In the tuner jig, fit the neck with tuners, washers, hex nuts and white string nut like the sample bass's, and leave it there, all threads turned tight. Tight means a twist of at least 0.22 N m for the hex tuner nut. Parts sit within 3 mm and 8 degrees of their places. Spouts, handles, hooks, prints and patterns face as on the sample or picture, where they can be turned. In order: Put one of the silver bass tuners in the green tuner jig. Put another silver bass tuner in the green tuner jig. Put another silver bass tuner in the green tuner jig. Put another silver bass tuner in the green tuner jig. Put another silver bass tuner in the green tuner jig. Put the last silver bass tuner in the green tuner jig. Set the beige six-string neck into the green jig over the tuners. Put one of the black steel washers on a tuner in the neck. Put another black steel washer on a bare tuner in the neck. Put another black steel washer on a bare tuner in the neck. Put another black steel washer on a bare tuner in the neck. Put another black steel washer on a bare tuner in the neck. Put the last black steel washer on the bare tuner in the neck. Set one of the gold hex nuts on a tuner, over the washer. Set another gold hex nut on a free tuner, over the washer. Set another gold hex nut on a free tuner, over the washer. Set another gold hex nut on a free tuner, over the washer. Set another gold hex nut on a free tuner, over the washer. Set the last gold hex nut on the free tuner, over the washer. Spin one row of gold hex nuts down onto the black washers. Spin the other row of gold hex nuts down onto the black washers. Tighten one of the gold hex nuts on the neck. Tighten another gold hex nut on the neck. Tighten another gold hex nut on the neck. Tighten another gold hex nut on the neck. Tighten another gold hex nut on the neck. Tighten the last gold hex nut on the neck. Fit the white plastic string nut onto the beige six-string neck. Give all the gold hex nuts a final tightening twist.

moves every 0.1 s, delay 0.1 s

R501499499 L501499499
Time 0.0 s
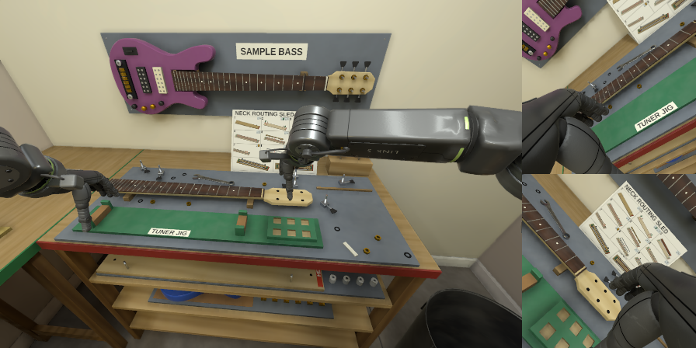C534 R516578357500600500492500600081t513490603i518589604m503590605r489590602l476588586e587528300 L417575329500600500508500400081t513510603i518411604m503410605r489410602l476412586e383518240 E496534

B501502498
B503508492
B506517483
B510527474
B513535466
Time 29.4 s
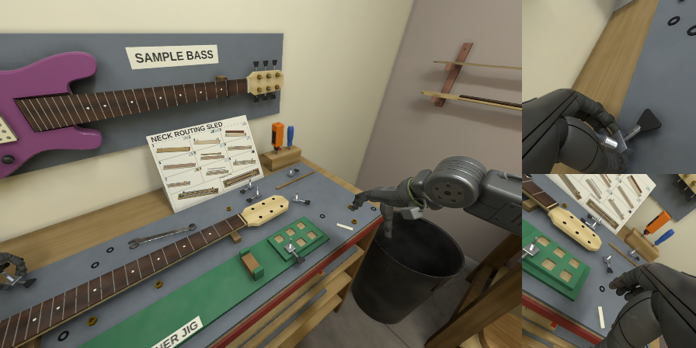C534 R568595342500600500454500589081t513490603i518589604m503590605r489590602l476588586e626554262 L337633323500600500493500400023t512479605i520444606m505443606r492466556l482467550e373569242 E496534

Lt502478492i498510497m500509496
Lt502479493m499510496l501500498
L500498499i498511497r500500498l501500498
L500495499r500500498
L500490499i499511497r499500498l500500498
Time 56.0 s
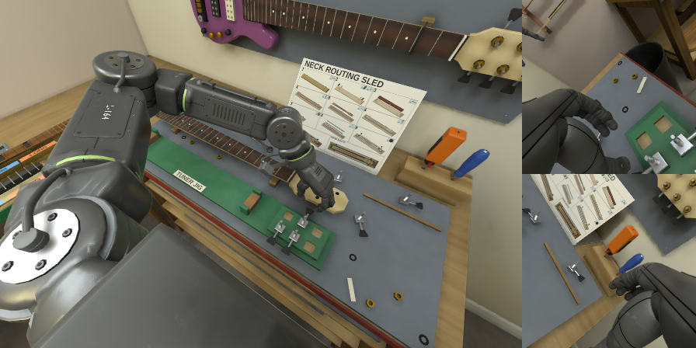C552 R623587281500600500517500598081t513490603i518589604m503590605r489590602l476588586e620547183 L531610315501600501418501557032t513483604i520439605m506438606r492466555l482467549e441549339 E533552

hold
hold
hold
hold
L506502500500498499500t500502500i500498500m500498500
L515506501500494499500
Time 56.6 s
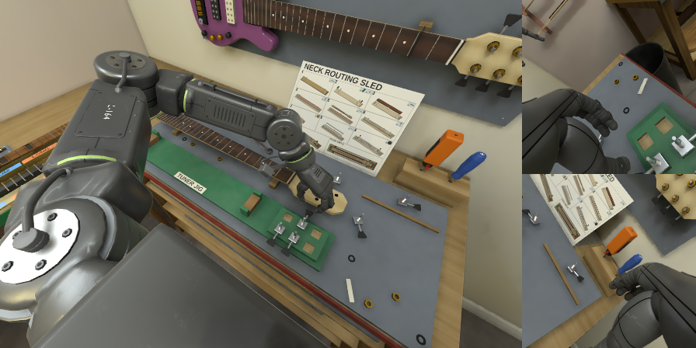C552 R623588281500600500517500598081t513490603i518589604m503590605r489590602l476588586e620547183 L531611315501600501418501557032t513483604i520439605m506438606r492466555l482467549e441549339 E533552

L531513503500488500500
L545519504500482500500
L556524505500478500500
L562527505500476500500
L564528505500475500500
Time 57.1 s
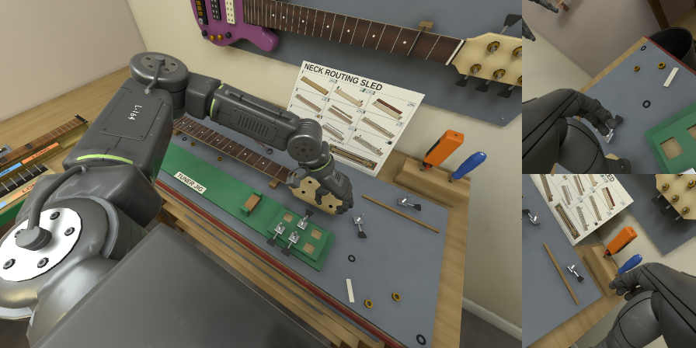C552 R623588281500600500517500598081t513490603i518589604m503590605r489590602l476588586e620547183 L546618317501600501408500539036t513485604i520437605m506436606r492466555l482467549e453551341 E533552

L564528505500475499500
L561528505500476499500
L555527504500478499500
L538523503500484499500
L520518501
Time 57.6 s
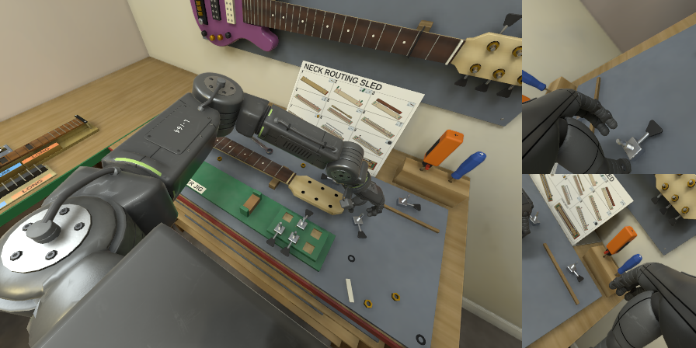C552 R623588280500600500518500598081t513490603i518589604m503590605r489590602l476588586e620547182 L571629319500600500400500508036t513485604i520437605m506436606r492466555l482467549e477559339 E533552

L507510501
Le504501498
hold
hold
hold
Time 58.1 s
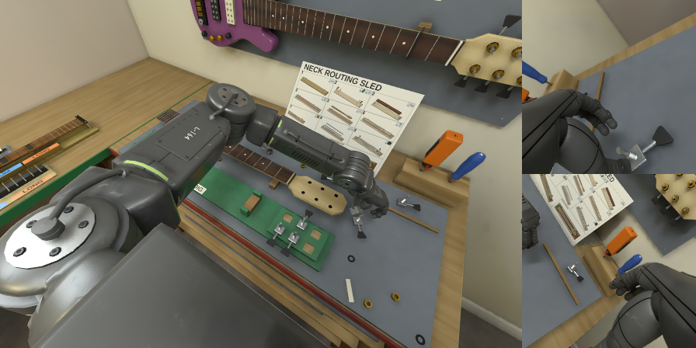C552 R623589281500600500517500598081t513490603i518589604m503590605r489590602l476588586e620547182 L575633319500600500400500503036t513485604i520437605m506436606r492466555l482467549e483563337 E533552

hold
L498505501500499500500
L498511502
L498520502
L499525501500499500500
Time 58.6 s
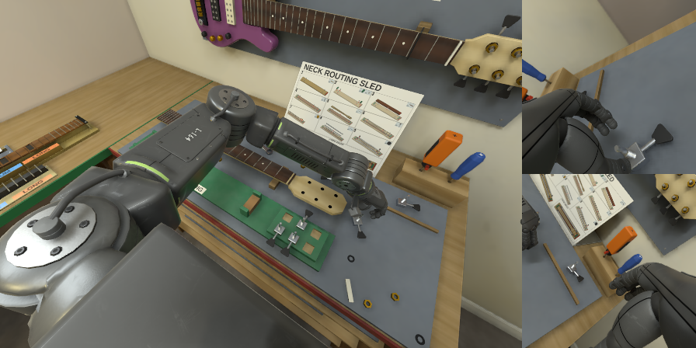C552 R623589281500600500517500598081t513490603i518589604m503590605r489590602l476588586e620547183 L575636320500600500400500502036t513485604i520437605m506436606r492466555l482467549e483564336 E533552

L499525500
L499522500501499500500
L499516500
L499512499
hold
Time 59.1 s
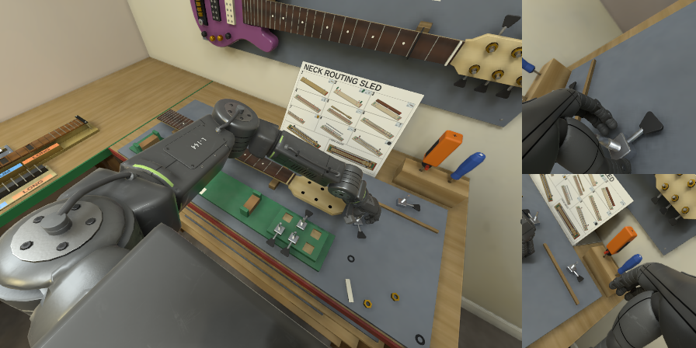C552 R623589281500600500517500598081t513490603i518589604m503590605r489590602l476588586e620547182 L575645320500600500400500501036t513485604i520437605m506436606r492466555l482467549e484570335 E533552

hold
L498500500
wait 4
L498499499
hold
hold
L498499500
hold
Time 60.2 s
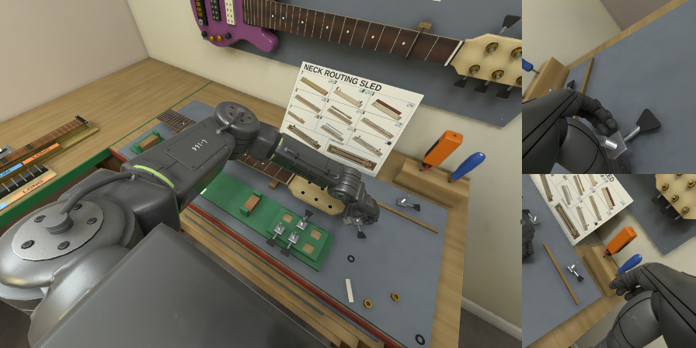C552 R623589281500600500517500598081t513490603i518589604m503590605r489590602l476588586e620547182 L575646320500600501400500501036t513485604i520437605m506436606r492466555l482467549e484571334 E533552

hold
Lt500495500i500505500m500506500
L498500499
Lt500495500i500505500m500506499
Lt500496500i500505500m500506499
Lt500497500i500505500m500505500
L499500500t500501500i500505500m499500500
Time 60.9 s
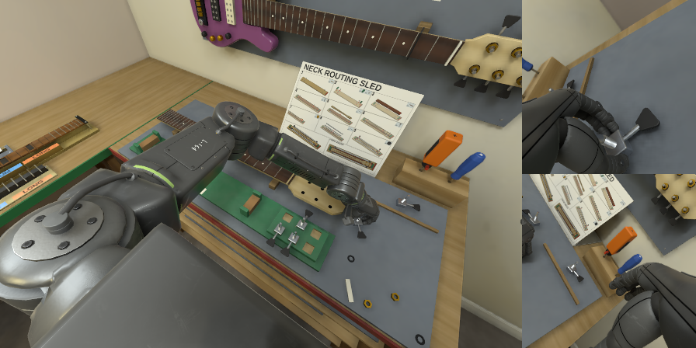C552 R623589281500600500517500598081t513490603i518589604m503590605r489590602l476588586e620547182 L574646320500600501400500501024t513479604i520443605m506443605r492466555l482467549e484571334 E533552

Lt500496499i500502499m499501499
Lt501487497i499504499m500505498r500500498l501500499
Lt502479494i499507498m500509497l501500498
Lt502479493i499509497m500509496r500500498
L498498499i499511496m499511496r500500498l500500498
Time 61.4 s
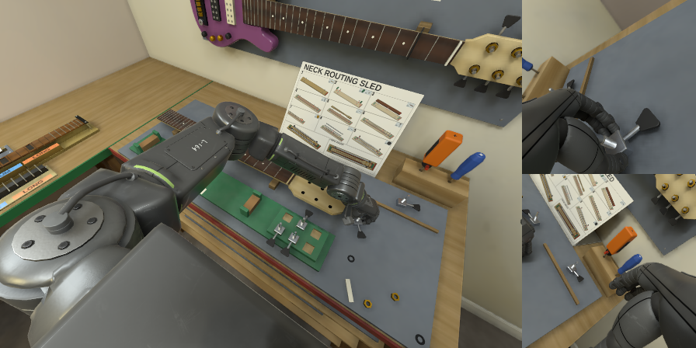C552 R623589281500600500517500598081t513490603i518589604m503590605r489590602l476588586e620547183 L575646320500600501400500501021t513478604i520445606m505445605r492466554l482467549e484571334 E533552

L498495499t502480494r500500498l500500498
L498490499r499500498
L496484498499501500500m500510496r499500498l500500498
L483479492497506498500e485484509
L466475484494513496500t502479493i498510497r500500498l500499498e469479514
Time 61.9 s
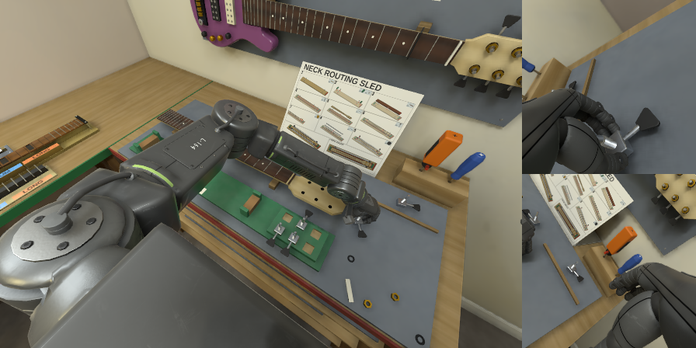C552 R623589281500600500517500598081t513490603i518589604m503590605r489590602l476588586e620547182 L574644320500600500400500501020t513478604i520446605m505445605r491466551l482467546e483570335 E533552

L448477476491520494500e454479516
L435480469489525492500e444478515
L428484465487527492500i499510497r500499498l500499499e440487510
L427486464486528493500e435503503
L430488465486527494500e435517496
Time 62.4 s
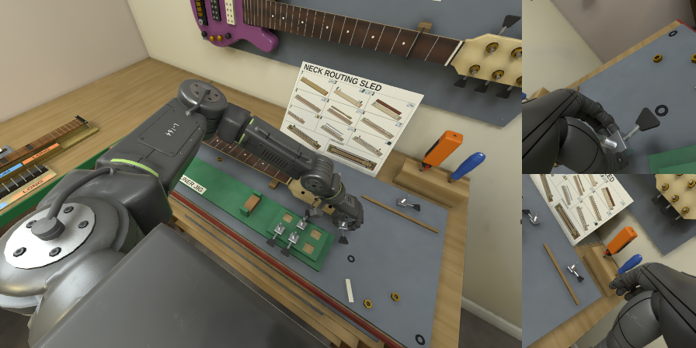C552 R623589280500600500517500598081t513490603i518589604m503590605r489590602l476588586e620547182 L555636311507599489404509526020t513478604i519445605m505445605r492466548l482465544e466562340 E533552

L437492468486525494500e441524491
L456499477490518496500e460522491
L475506487e481517493
L490508494
L497505498499502500500
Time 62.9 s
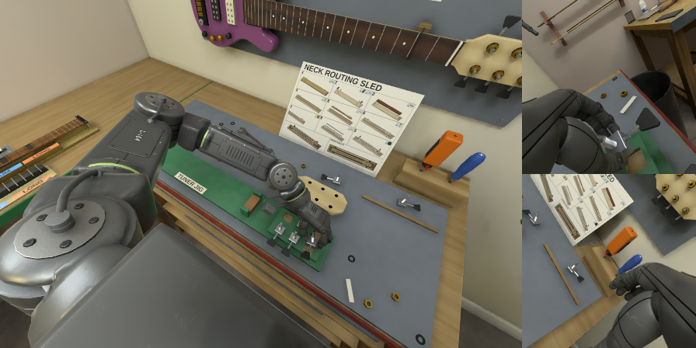C552 R623589281500600500517500598081t513490603i518589604m503590605r489590602l476588586e620547183 L534634299508596472417522551020t513478604i520445605m505445605r492465547l482465543e446569338 E533552

L499502499
hold
hold
hold
L499505500
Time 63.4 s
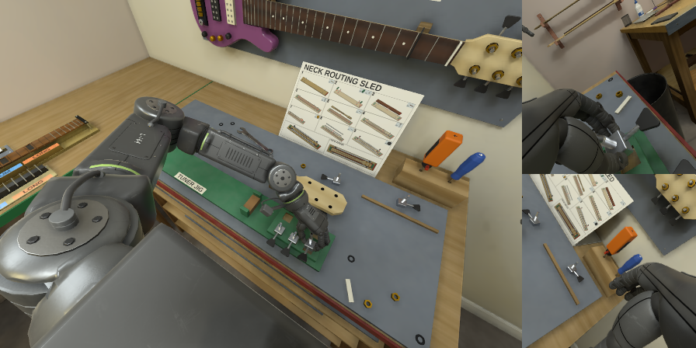C552 R623589281500600500517500598081t513490603i518589604m503590605r489590602l476588586e620547183 L533635299507595471418522552020t513478604i520445605m505445605r492465547l482465543e445570338 E533552

L500511500499501499500
L500513499
L500511499
L499506500
L498503501
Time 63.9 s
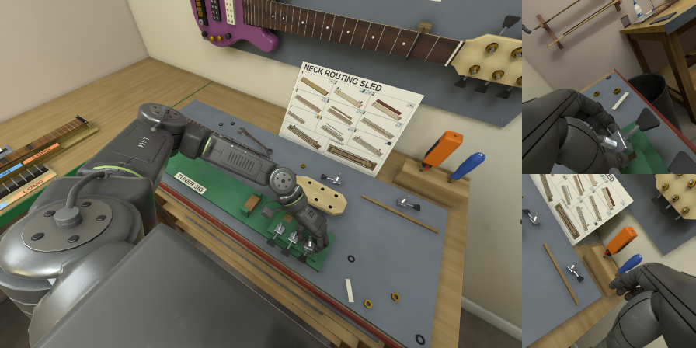C552 R623589281500600500517500598081t513490603i518589604m503590605r489590602l476588586e620547182 L533639299508595470418523553020t513478604i520445605m505445605r492465547l482465543e446573337 E533552

L498500502502500500500
L498500502505500501500
L499501500511500502500
L500502496517500503500
L500503494521500504500e529466511
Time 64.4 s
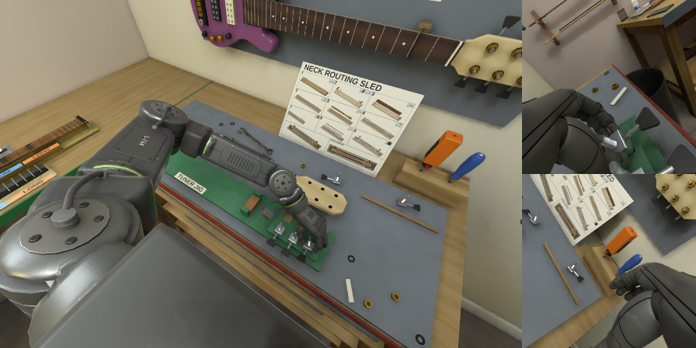C552 R623589281500600500517500598081t513490603i518589604m503590605r489590602l476588586e620547183 L533640299506597476418518554020t513478604i520445605m505445605r492465547l482465543e446572337 E533552

L500503494521500504500e529470509
L500501495515500503500e522481505
L500500496509500501500e512492502
hold
L499499498502500500500
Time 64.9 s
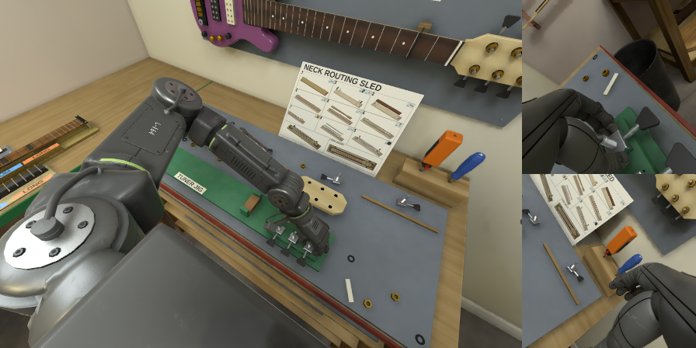C552 R623589281500600500517500598081t513490603i518589604m503590605r489590602l476588586e620547183 L533641298502600499417502556020t513478604i520445605m505445605r492465547l482465543e455562340 E533552

hold
hold
L499500499
hold
Lt501490498i500505499m500505498r500499500
L499500499t500501500i500501500m500501500r500500499
